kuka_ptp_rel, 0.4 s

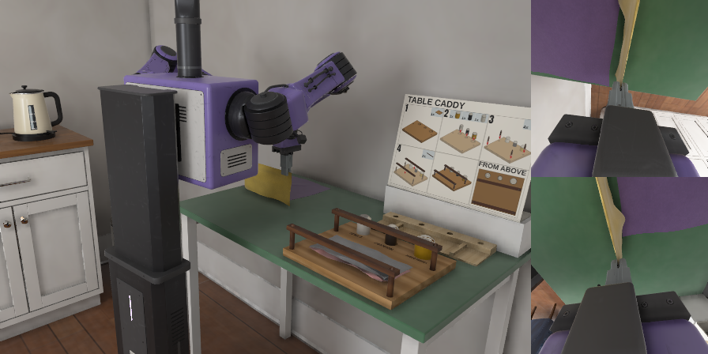R joints 111 4 55 84 -42 -72 5, 489 25 124, 0 0 -100, 99 -14 -1, 2. L joints 118 40 43 100 -51 -72 -32, 513 224 123, -1 0 -100, -99 14 1, 2. Torso joints 779. Base. Camera -708 -903 567, 73 62 -29, 65 -76 1

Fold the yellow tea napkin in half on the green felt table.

R: PTP_REL {A1 0.74, A2 -0.30, A3 -1.07, A4 7.92, A5 -4.96, A6 5.17, A7 6.00}
R: GRIP(3.1)
L: PTP_REL {A1 1.84, A2 3.56, A3 -3.83, A4 8.75, A5 -6.67, A6 4.06, A7 4.16}
L: GRIP(2.7)
